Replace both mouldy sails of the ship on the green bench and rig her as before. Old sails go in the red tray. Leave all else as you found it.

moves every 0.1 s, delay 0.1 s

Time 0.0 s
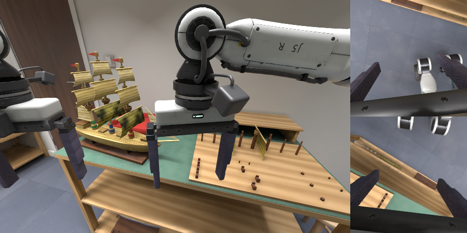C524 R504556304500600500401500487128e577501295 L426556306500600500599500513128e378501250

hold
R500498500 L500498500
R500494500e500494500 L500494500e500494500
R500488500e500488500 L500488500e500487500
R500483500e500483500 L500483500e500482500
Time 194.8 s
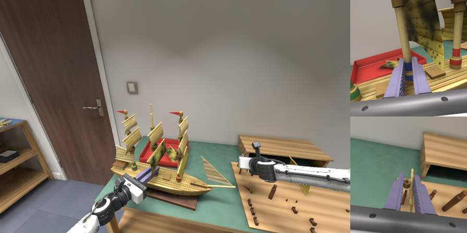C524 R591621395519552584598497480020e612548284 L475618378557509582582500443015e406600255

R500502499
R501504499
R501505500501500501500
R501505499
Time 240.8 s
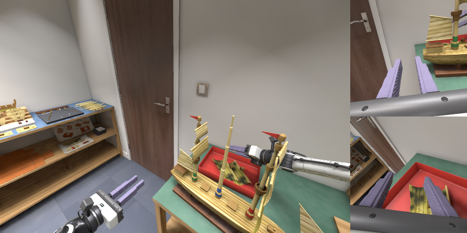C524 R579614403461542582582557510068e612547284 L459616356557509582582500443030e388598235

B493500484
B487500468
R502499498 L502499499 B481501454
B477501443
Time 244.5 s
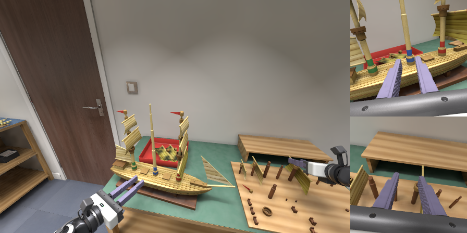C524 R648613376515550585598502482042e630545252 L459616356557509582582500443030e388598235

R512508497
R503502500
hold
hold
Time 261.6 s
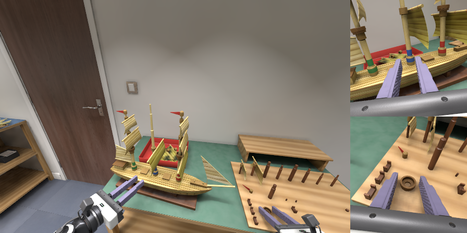C524 R596645341499550586600500501047e629549254 L459616356557509582582500443030e388598235

R500500500500500500463
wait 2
R500497500
R500491500
R498480501
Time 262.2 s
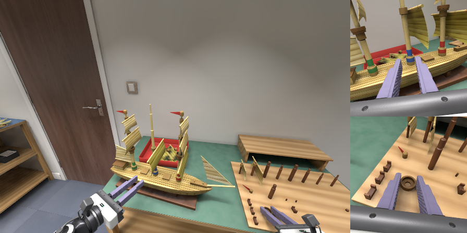C524 R596644341499550586600500501034e629549254 L459616356557509582582500443030e388598235

R494467503500501500500
R488458506
R480455509501501500500
R474455513501501500500
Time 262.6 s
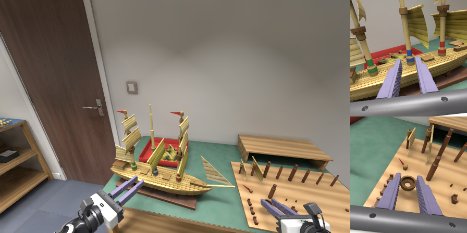C523 R593631343500551586600499500034e631545247 L459616357557509582582500443030e388598235

R472457515500502500500
R470458515500502501500
R469459514500503500500
R469460514500503500500
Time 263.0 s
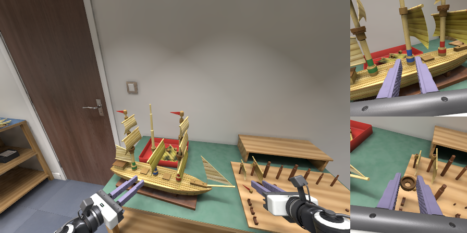C524 R579609350503550586600500496034e630544251 L459616356557509582582500443030e388598235

R469459514500503500500
R470459514500504501500
R470459514501504501500
R469459514501504500500e480489541
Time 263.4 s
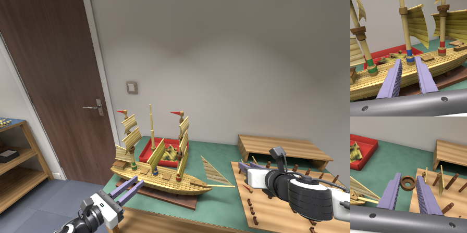C524 R565591356507550586600501491034e625543266 L459616356557509582582500443030e388598235

R469459514500504500500e474484541
R469459514500504500500e471481539
R469459513500504500500e469481536
R468459513501504501500
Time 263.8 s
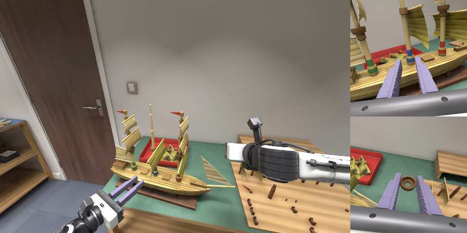C524 R553574362512550586599501486034e616537280 L459616357557509582582500443030e388598235

R468459513501504501500
R468460513500504500500
R467460513500504500500
R466460513501504500500
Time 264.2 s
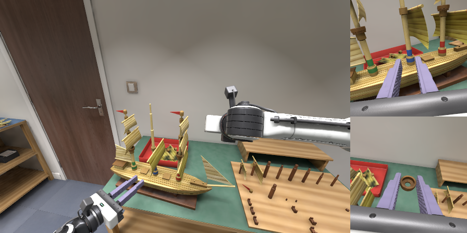C524 R539556367517550585598501480034e600528293 L459616357557509582582500443030e387598235

R465461513501503500500
R464463512501503501500
R462465511501503501500
R458469509501503500500
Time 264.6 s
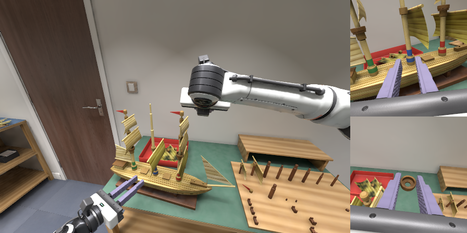C524 R523539373522550584596502474034e581518301 L459616356557509582582500443030e387598235

R455473507501503500500
R452479505501502500500e446484499
R450484503501501500500e445487495
R449490502501501501500e444493492
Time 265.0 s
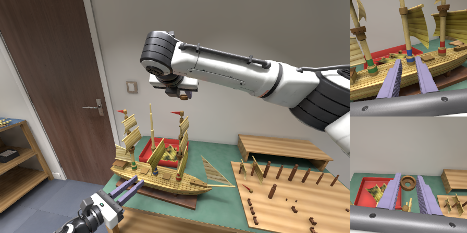C524 R503527377526550582595502469034e557510303 L459616356557509582582500443030e388598235

R448495501501501501500
R454500500
R465502499
R479503500
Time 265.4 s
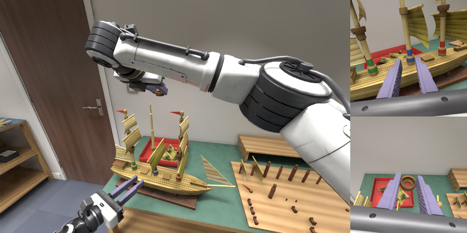C524 R480524377528550582594502467034e528509298 L459616357557509582582500443030e388598235

hold
hold
R501500500
hold
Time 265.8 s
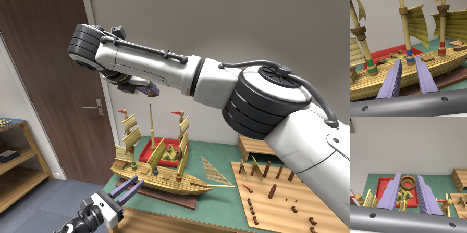C524 R476525377527550582595503468034e526510297 L459616356557509582582500443030e388598235

R498503500
R496508500499500499500
R495512500499499498500
R494513500499499498500
